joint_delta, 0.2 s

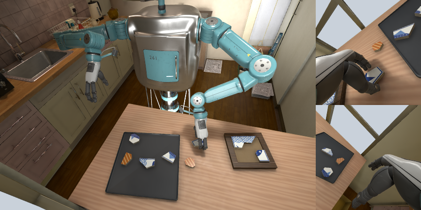R joints 94 59 -77 134 64 -89 73, 421 -211 293, 0 0 -100, 100 0 0, 96, tips 15 -12 123, 21 106 124, 4 106 125. L joints 76 52 -115 119 -159 76 -65, 419 262 24, 2 1 -100, -91 -41 -2, 54, tips 15 -10 125, 21 -78 125, 4 -80 125. Torso joints 408. Base. Camera 884 254 765, -65 -26 -71, -28 95 -10

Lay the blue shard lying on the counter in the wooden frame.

L494496499493494496503492t500496500i500504500m500505500 B500500500
